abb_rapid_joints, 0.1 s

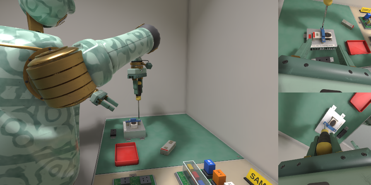R joints 120 -8 -108 59 -94 101 105, 532 65 226, 1 -2 -100, -96 -27 -1, 29. L joints 14 44 -12 140 76 -76 -160, 433 153 147, 55 -62 -56, -75 -67 0, 70. Torso joints 283. Base. Camera -23 -586 388, 64 74 -19, 75 -66 -3
T_ROB_R: MoveAbsJ [119.7,-7.7,-108.4,59.1,-94.3,101.0,105.1], vmax, fine, tool0;
T_ROB_R: g_MoveTo 29.2;
T_ROB_L: MoveAbsJ [13.8,44.3,-12.3,140.4,75.7,-75.5,-159.6], vmax, fine, tool0;
T_ROB_L: g_MoveTo 70.2;
Set_torso [282.5];
Set_base [0.0,0.0,0.0];

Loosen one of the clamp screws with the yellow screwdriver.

T_ROB_R: MoveAbsJ [119.4,-8.3,-108.4,57.5,-94.6,102.2,131.8], vmax, fine, tool0;
T_ROB_R: g_MoveTo 0.3;
T_ROB_L: MoveAbsJ [13.8,44.3,-12.3,140.4,75.7,-75.4,-159.7], vmax, fine, tool0;
Set_base [0.1,-0.2,0.0];
